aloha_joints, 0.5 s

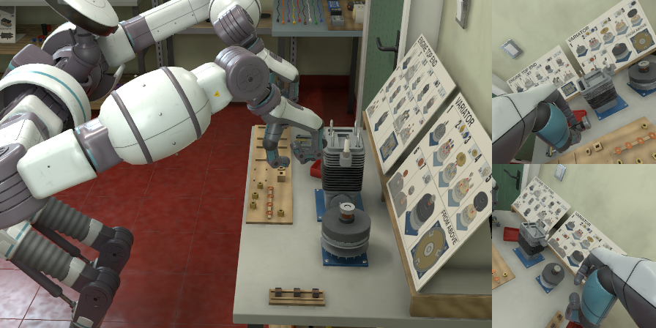R joints -14 105 72 101 99 -71 7, 719 -444 286, 0 0 -100, 94 34 0, 8, tips 24 38 133, 26 79 135, 8 54 93. L joints 146 30 -89 116 73 -92 90, 688 -33 223, 0 0 -100, -100 -8 0, 1, tips 21 -43 153, 24 -73 155, 9 -56 79. Torso joints 275. Base. Camera 686 -1513 896, -5 87 -49, 100 5 -1
[2.544, 0.516, -1.561, 2.017, 1.266, -1.606, 1.564, 0.01, 0.021, -0.043, 0.153, 0.024, -0.073, 0.155, 0.009, -0.056, 0.079, -0.253, 1.836, 1.260, 1.771, 1.733, -1.236, 0.129, 0.07, 0.024, 0.038, 0.133, 0.026, 0.079, 0.135, 0.008, 0.054, 0.093, 0.275, 0.000, 0.000, 0.000]

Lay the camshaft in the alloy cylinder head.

[2.585, 0.346, -1.539, 1.671, 1.301, -1.587, 1.395, 0.00, 0.023, -0.057, 0.149, 0.026, -0.059, 0.150, 0.009, -0.056, 0.079, -0.254, 1.835, 1.260, 1.772, 1.734, -1.235, 0.129, 0.07, 0.024, 0.038, 0.133, 0.026, 0.078, 0.136, 0.009, 0.054, 0.093, 0.276, 0.000, 0.000, 0.000]
